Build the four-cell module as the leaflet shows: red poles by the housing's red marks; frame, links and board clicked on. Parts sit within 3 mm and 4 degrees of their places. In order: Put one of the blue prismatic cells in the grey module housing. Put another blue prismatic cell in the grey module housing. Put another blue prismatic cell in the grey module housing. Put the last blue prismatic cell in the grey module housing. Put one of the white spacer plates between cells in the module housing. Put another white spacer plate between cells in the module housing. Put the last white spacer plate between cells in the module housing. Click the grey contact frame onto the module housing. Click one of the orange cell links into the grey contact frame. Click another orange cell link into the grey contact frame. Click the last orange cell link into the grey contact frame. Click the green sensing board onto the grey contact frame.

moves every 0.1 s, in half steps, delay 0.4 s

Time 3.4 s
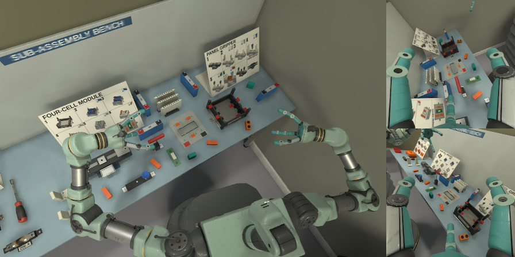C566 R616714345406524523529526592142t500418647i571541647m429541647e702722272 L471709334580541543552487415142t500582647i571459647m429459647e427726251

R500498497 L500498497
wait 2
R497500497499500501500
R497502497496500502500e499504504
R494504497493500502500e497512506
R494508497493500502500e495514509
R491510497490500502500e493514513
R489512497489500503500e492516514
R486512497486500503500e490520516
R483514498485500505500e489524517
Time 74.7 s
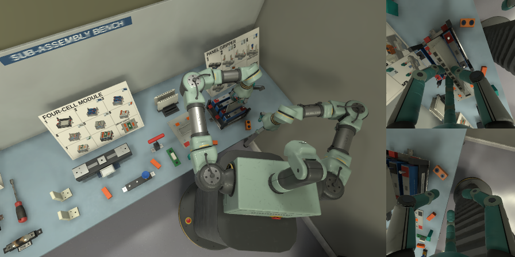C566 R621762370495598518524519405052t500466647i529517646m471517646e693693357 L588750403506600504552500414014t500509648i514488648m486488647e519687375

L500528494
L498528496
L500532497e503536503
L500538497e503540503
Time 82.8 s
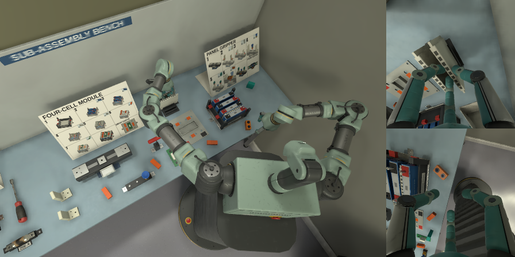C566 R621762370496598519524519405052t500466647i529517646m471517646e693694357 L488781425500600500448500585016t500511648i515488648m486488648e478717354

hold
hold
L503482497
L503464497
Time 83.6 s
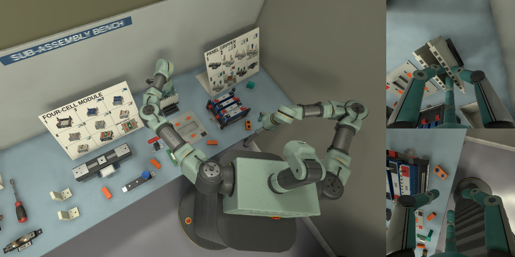C566 R621762370496598518524519405052t500466647i529517646m471517646e693694357 L489780425500600500448500585014t500510648i514489648m486489648e478716354

L539384491517500505500e483462489
L572398483530500506500
L606422476543500508500
L622438473553500509500t500496498i499505498m501505497
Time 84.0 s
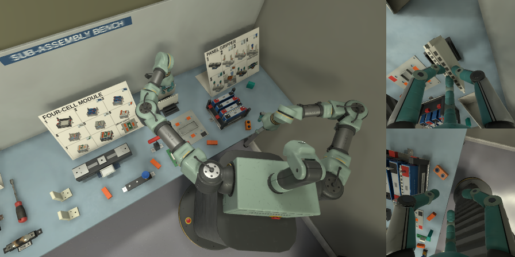C566 R621762370496598518524519405052t500466647i529517646m471517646e693694357 L488766425500600501448499585014t500510648i514489648m486489648e476710354

L638452472551500505500t500494497i499508496m500507496
L649458471544502498500t500491495i498511495m499509496
L656466473528502491500t500487493i497513494m500511495e542502540
L659470475512502487500t500483491i497513495m501512496e558486555
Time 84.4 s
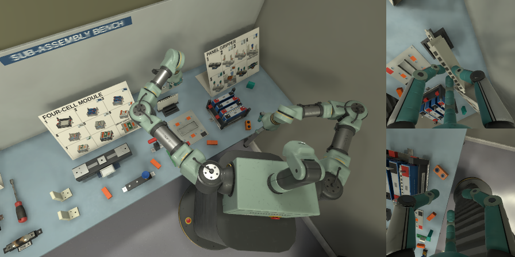C566 R621762370495598518524519405052t500466647i529517646m471517646e693694357 L501749423496598520448481583014t500510648i514489648m486489648e471705350

L659476475501504484500t500479489i496514496m503513497e575470566
L661482474493504485500
L659486475477504486500
L661492477457502490500
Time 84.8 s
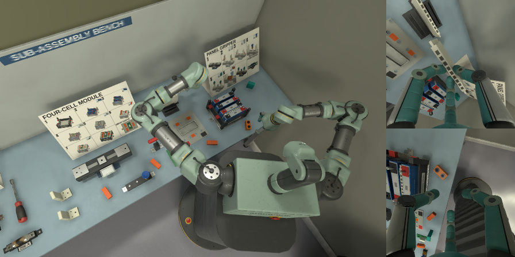C566 R621762370496598519524519405052t500466647i529517646m471517646e693694357 L526743419497590543448462577015t500513648i514491646m485491645e472707351

L659502478448502494500t500492497i499502500m502502500
L658512480443502498500t500488495
L633528480458502501500t500483493i498503500m503503500
L599540484473502502500t500480491i497506500m503506500
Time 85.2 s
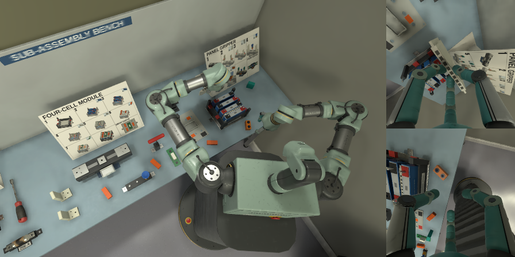C566 R621762370496598518524519405052t500466647i529517646m471517646e693694357 L553740415505593536447472580014t500513648i514491646m486491646e486703362

L556542487t500479489i496510499m504510498
L524534492t500479487i495515496m504515495
L504520496
L497508497
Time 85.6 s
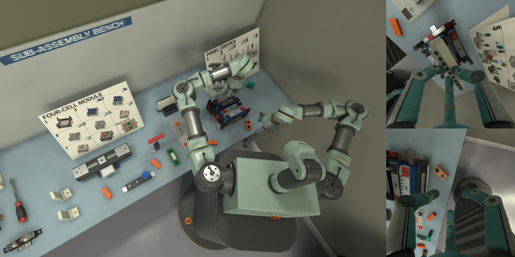C566 R621762370495598518524519405052t500466647i529517646m471517646e693694357 L579744411506600507448497585015t500510648i514488648m486488648e512700374

Lt500499498i500508496m500509496
Li503510496m500513495
Lt500497497i504513496m500515495
Lt500490494i502513495m501515494
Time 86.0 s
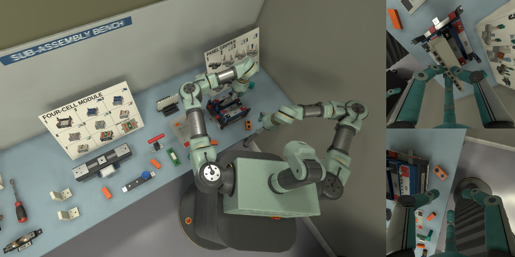C566 R621762370495598519524519405052t500466647i529517646m471517646e693694357 L584750410505600504448499585014t500509647i514488649m486487648e519704376

Lt500483492i500512496m502513496
L497498497t500476489i498510498m503511498
L494498497
hold
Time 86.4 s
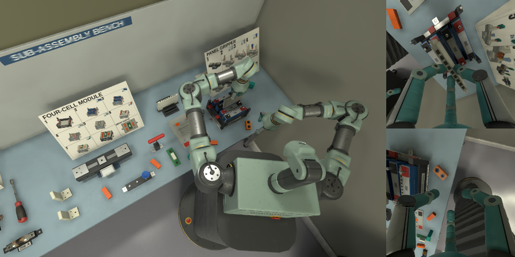C566 R621762370495598518524519405052t500466647i529517646m471517646e693694357 L584750410506600504448499585016t500516649i515493646m486494646e519704376

Lt500489496i496499500m501499500
Lt500484494i494499500
Lt500480491i493500500m502500499
Lt500479489i493506498m502504498
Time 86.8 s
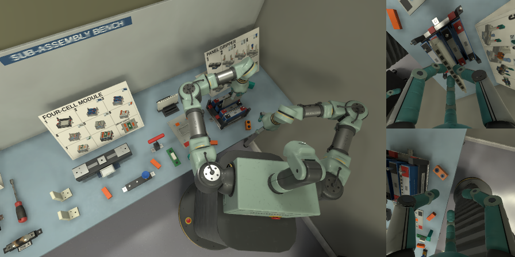C566 R621762370495598518524519405052t500466647i529517646m471517646e693694357 L583750410506600504448499585015t500514649i515492647m486492647e519704376

L500500497t500480488i493513496m503510497
L501510496503500503500t500482488i495520493m504517495
L504520496506500506500
L504526496507500507500
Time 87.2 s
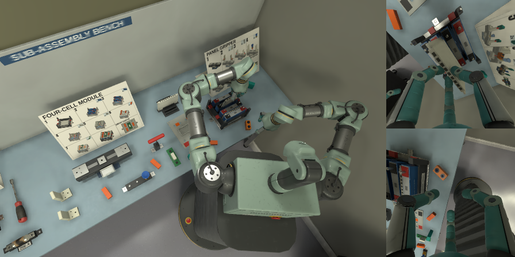C566 R621762370495598518524519405052t500466647i529517646m471517646e693694357 L583750410506600504448499585016t500508647i513485649m486486648e518704376

L501528496506500506500t500500499i501511496m502509498
L500528497i502514496m503512497
L500528497t500497498i502516495m504514496
L500534497t500489495i501515495m504514495
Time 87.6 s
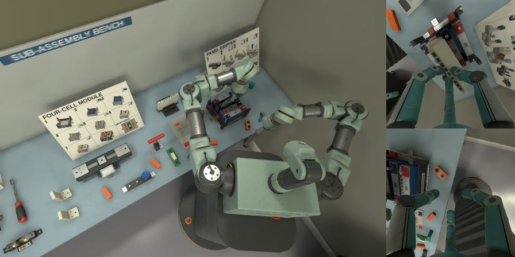C566 R621762370495598519524519405052t500466647i529517646m471517646e693694357 L584752410504600506448497585014t500509647i513487648m485488648e519705376

L498540496t500481491i499512495
L498544496t500474487i496508497
L501544499
L500530500
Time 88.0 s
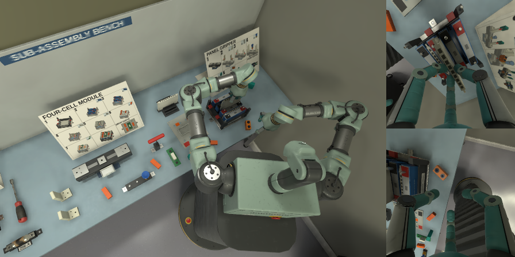C566 R621762370495598519524519405052t500466647i529517646m471517646e693694357 L584758410502600508448494585015t500516649i516495646m487493646e519708375

L496518496501500501500
L493514493
L494514494500500503500
L500518497497500503500
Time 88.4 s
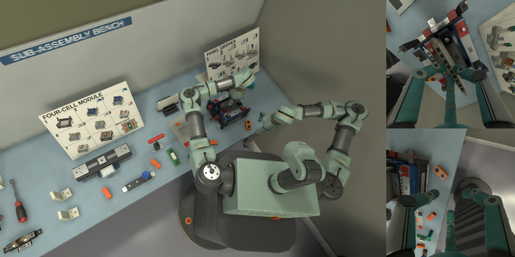C566 R621762370495598518524519405052t500466647i529517646m471517646e693694357 L584765410502600508448494585014t500514649i516493646m489493646e519712375

L504520501496500507500
L509524503495500509500
L509526503495500509500e536496506
L504526501496500507500e526502502
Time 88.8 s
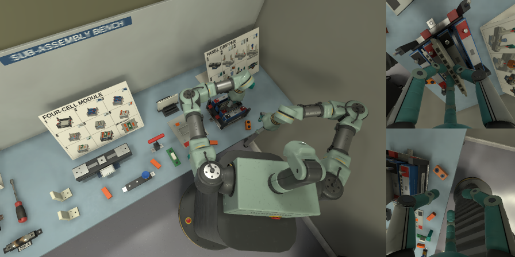C566 R621762370495598519524519405052t500466647i529517646m471517646e693694357 L583768410501600508448493585014t500514649i516493646m489493646e519714374

L503526500t500490496i495499500m495500502
L503522500t500485494i492499499m492500504
L504516501500500500500t500481492i490500499m488500505
Lt500479490i490505497m488504504
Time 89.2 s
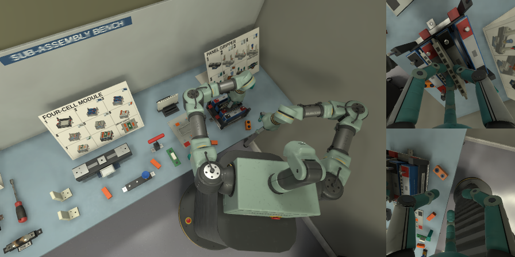C566 R621762370495598519524519405052t500466647i529517646m471517646e693694357 L584772410497600505448494585013t500513648i516493647m490492645e523715375

Lt500479489i492510496m491510501
Lt500480489i495516494m496515498
L508500494t500487493i496510496m501509498
L508500494t500497499i500502500m500502500
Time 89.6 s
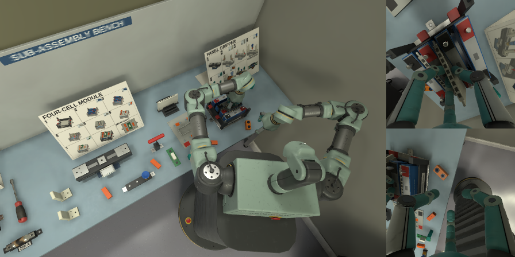C566 R621762370495598518524519405052t500466647i529517646m471517646e693694357 L584775411495600505448494585015t500509647i511487648m484487649e525716375

L508498494t500501499i501499500m499499500
L508496491t500502499i502498500m497498500
L508494491501500496500t500502499i503497500m496497500
L504490493505500489500t500505499i505497500m495497499
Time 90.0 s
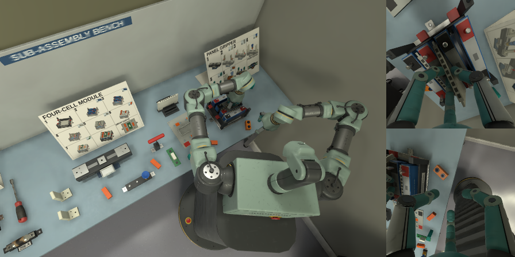C566 R621762370495598519524519405052t500466647i529517646m471517646e693694357 L584775411495600505448494585015t500508647i511487648m482487650e524716375

L503490494511500480500t500515498i512497499m491497498
L498492496515502473500t500518498i511500499m493499498
L500492497518502467500t500516498i508502499m498502498
L499492499518502464500t500504500
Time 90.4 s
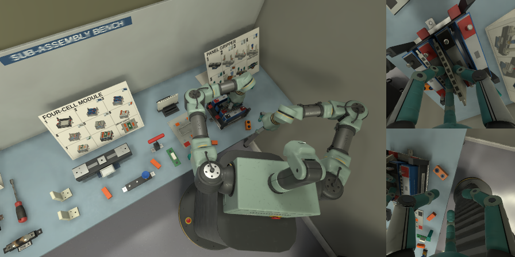C566 R621762370495598518524519405052t500466647i529517646m471517646e693694357 L585775410496600505448494585023t500514648i513485648m480485650e525716375

L499492499519500463500t500498501
L499492499519500463500t500496501i500501500
L499492499519500466500m501501500
L499492499518500467500
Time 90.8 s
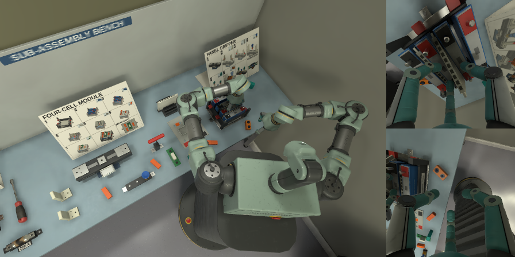C566 R621762370495598519524519405052t500466647i529517646m471517646e693694357 L586774410512598513448495585044t500532646i523485647m474484647e517721373

L499494499515500473500t500499500
L500496497509500481500
hold
hold
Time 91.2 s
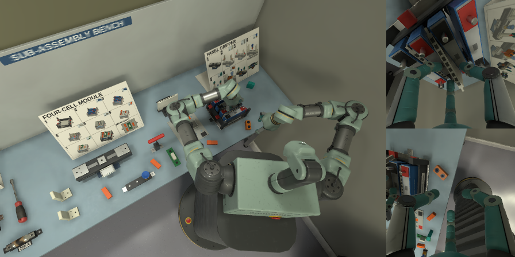C566 R621762370495598518524519405052t500466647i529517646m471517646e693694357 L586773411532592524447497585040t500528647i524486647m476486647e506730367

hold
hold
hold
hold
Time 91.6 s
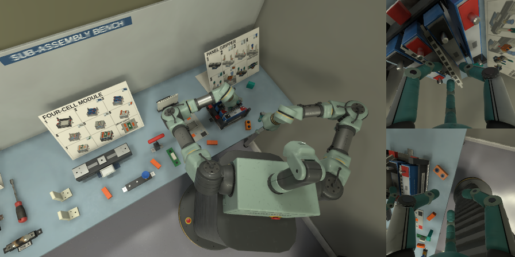C566 R621762370495598518524519405052t500466647i529517646m471517646e693694357 L586772411542586528447498585039t500527647i524486647m476486647e501736362

L501498499
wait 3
L493498496501502499500t500498500i499501500m502501500
L486500492503502497500t500496499i496503498m505503498
Lt500487495i484509493m516509493
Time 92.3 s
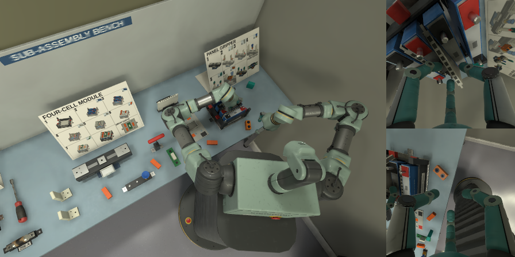C566 R621762370495598519524519405052t500466647i529517646m471517646e693694357 L587772411542586528447498585039t500527647i524486647m476486647e501736362

Lt500496499i495503498m505503498
L498498496t500490496i488507494m513507494
Lt500506503i507496504m493496504
hold
Lt500509503i511494505m488494505
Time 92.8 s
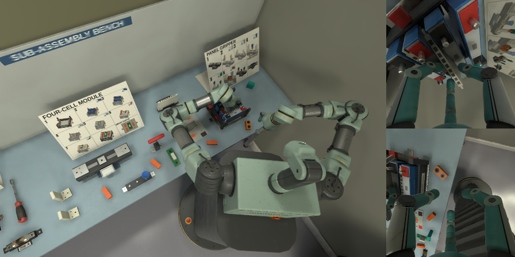C566 R621762370495598518524519405052t500466647i529517646m471517646e693694357 L585773410543586529447497585028t500523645i519489645m481489645e499736361

Lt500505501i506497502m494497502
L499498499t500502500
hold
hold
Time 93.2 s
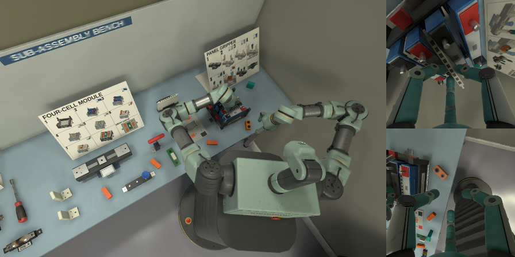C566 R621762370495598518524519405052t500466647i529517646m471517646e693694357 L585773410543585529448498585024t500522646i517490645m484490645e499737360

hold
Lt500487500i491505500m509505500
Lt500489502
Lt500488501
Lt500490499
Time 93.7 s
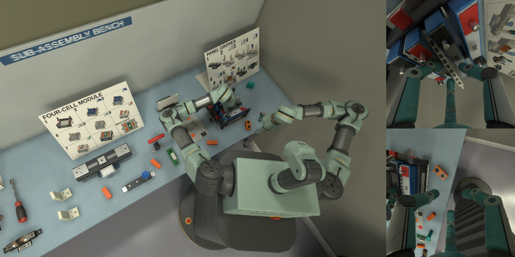C566 R621762370495598519524519405052t500466647i529517646m471517646e693694357 L585773410543585529448498585035t500526646i522487647m478487647e499737360

Lt500486497i497502499m503502499
Lt500482495i496504498m504504498
Lt500481493i494506497m505507496
Lt500478489i493510496m506510495
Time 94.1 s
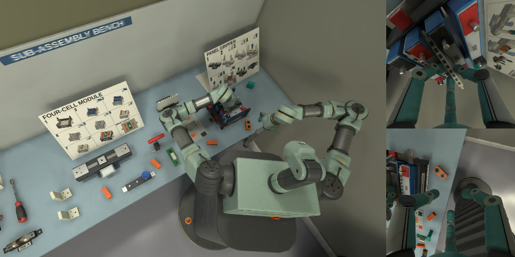C566 R621762370495598519524519405052t500466647i529517646m471517646e693694357 L585773410543585529448498585018t500516648i515491647m485491647e499737360

Lt500478486i493513495m506514494
Lt500478485i492517494m507518493
hold
hold
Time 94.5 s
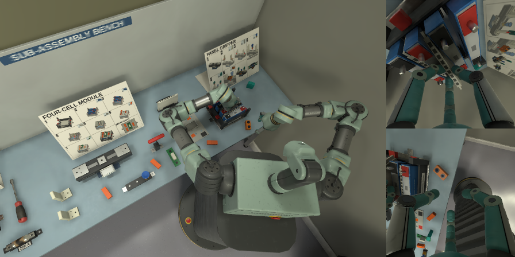C566 R621762370495598518524519405052t500466647i529517646m471517646e693694357 L584773411543585529447497585015t500510649i514488648m486488647e499736360

hold
L503492497
L503486500497500503500
L504478501490500510500
L507472504485500519500
L509468505481498523500
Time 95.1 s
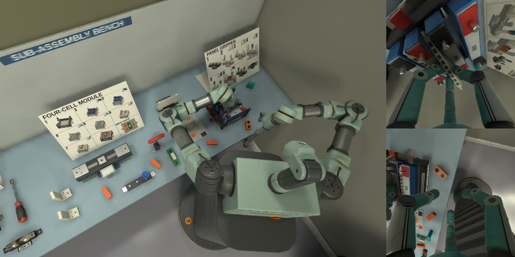C566 R621762370495598519524519405052t500466647i529517646m471517646e693694357 L585773410543585529447497585014t500511648i514490648m486490647e499737360

L509466508479498527500
L507468507479500527500
L507470507481500526500
L507476504482500524500
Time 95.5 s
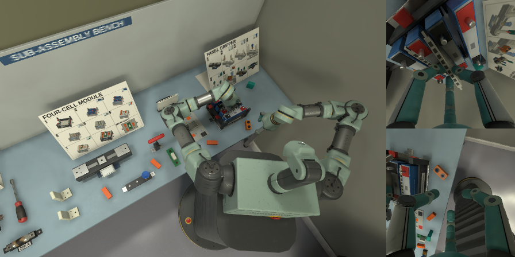C566 R621762370495598519524519405052t500466647i529517646m471517646e693694357 L585770411537590524448499585014t500511648i514490648m486490647e504730366

L506480503484498526500
L506484503485500524500
L507488501488500521500
L506492500492500514500
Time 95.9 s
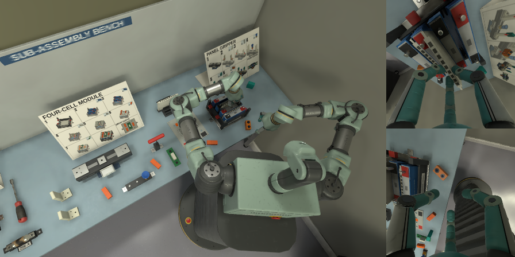C566 R621762370495598519524519405052t500466647i529517646m471517646e693694357 L586766412524596514447501585014t500511648i514490648m486490647e511721371

L501494499
hold
hold
hold
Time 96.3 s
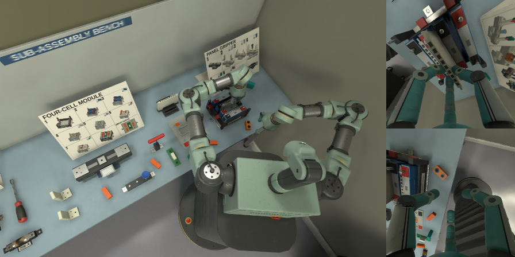C566 R621762370495598519524519405052t500466647i529517646m471517646e693694357 L587764413510599505447501585014t500511648i514490648m486490647e520712375

L498504496
L498510496500502503500
L496516496
L496514496
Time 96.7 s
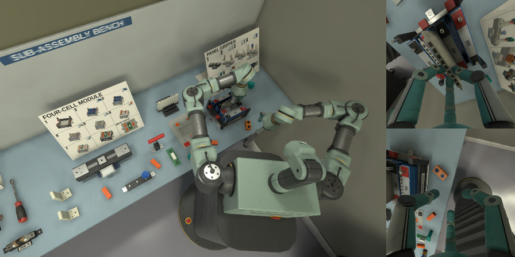C566 R621762370495598519524519405052t500466647i529517646m471517646e693694357 L587763413507600503447501585014t500511648i514490648m486490647e522711376

L494512494
L493508493
L493508493
L494508494
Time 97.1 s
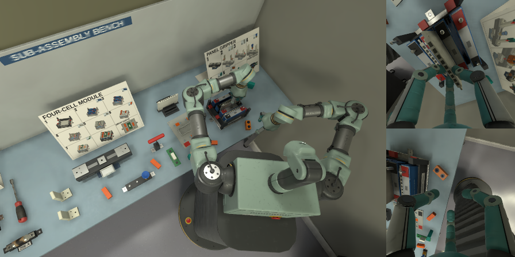C566 R621762370495598519524519405052t500466647i529517646m471517646e693694357 L587765413506600503447500585014t500511648i514490648m486490647e523711375

L497508497499500501500
L500508500497500503500
L504510501496500504500
L506510500496500507500
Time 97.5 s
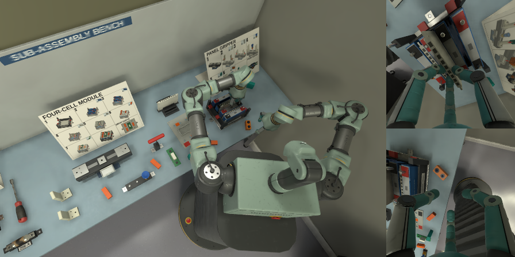C566 R621762370495598518524519405052t500466647i529517646m471517646e693694357 L586767412506600503448500585014t500511648i514490648m486490647e522713375

L504506498
L501502499
hold
hold
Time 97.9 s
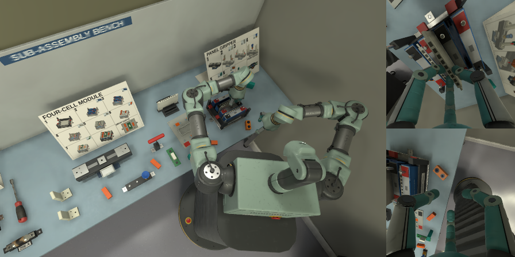C566 R621762370495598519524519405052t500466647i529517646m471517646e693694357 L586769412504600502448501585014t500511648i514490648m486490647e523714375

L503504500497500503500
L506512503495500509500
L507518504495500509500
L504518501
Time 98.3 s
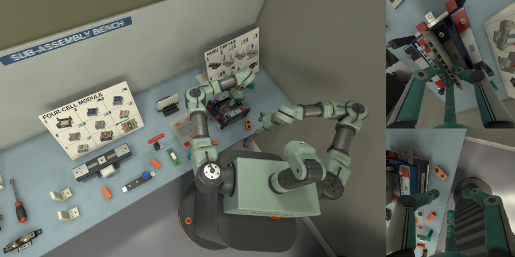C566 R621762370495598519524519405052t500466647i529517646m471517646e693694357 L587770413502600501448500585014t500511648i514490648m486490647e525713376

L501512499
hold
L497500497
hold
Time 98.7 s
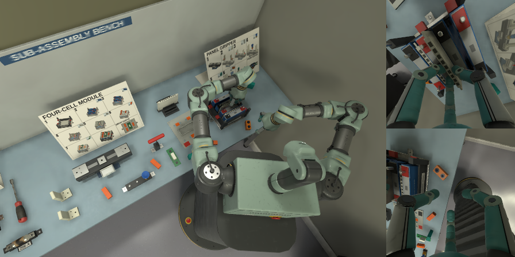C566 R621762370495598519524519405052t500466647i529517646m471517646e693694357 L587772413498600498448501585014t500511648i514490648m486490647e529713376

hold
L499494499t500498499i500502499m500502500
L499488499t500499500i500501500m500501500
L494470497t500501500i501500500m499500500
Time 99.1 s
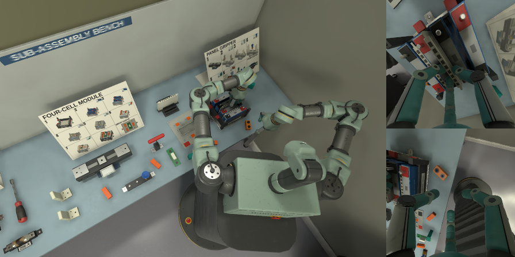C566 R621762370495598519524519405052t500466647i529517646m471517646e693694357 L588774413498600498447501585014t500511648i514490648m486490647e530714376

L486452497503500500500t500501499i502499500m498499500
L450438497513500495500t500502499i503499500m497499500
L409436496528500491500t500503499i504498500m496498500
L370448497545500488500t500513499i510496499m489496499
